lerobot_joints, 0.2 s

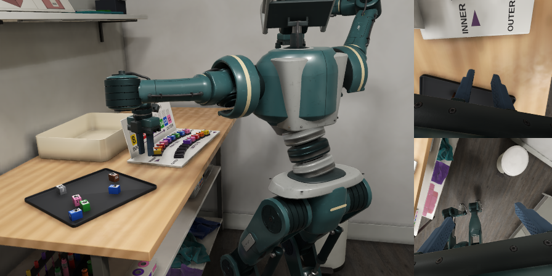R joints -21 137 33 98 -47 87 -150, 416 -296 1136, 0 0 -100, 0 -100 0, 110. L joints 55 99 -63 127 90 -81 -34, 299 410 900, 0 -1 -100, -89 -45 0, 31. Torso joints 355. Base. Camera -886 775 1314, 85 -43 -29, -46 -89 -4
{"right_j1.pos": -20.7, "right_j2.pos": 136.9, "right_j3.pos": 33.3, "right_j4.pos": 98.4, "right_j5.pos": -46.7, "right_j6.pos": 87.5, "right_j7.pos": -150.2, "right_grip.pos": 100, "left_j1.pos": 54.9, "left_j2.pos": 99.0, "left_j3.pos": -62.7, "left_j4.pos": 126.8, "left_j5.pos": 90.0, "left_j6.pos": -80.8, "left_j7.pos": -34.0, "left_grip.pos": 29, "t1.pos": 355.2, "forward.pos": 0.0, "left.pos": 0.0, "turn_left.pos": 0.0}

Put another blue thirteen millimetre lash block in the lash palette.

{"right_j1.pos": -20.6, "right_j2.pos": 136.9, "right_j3.pos": 33.3, "right_j4.pos": 98.4, "right_j5.pos": -46.7, "right_j6.pos": 87.5, "right_j7.pos": -150.2, "right_grip.pos": 100, "left_j1.pos": 55.5, "left_j2.pos": 110.1, "left_j3.pos": -68.4, "left_j4.pos": 125.6, "left_j5.pos": 93.2, "left_j6.pos": -74.5, "left_j7.pos": -68.4, "left_grip.pos": 29, "t1.pos": 355.1, "forward.pos": 0.0, "left.pos": 0.0, "turn_left.pos": 0.0}
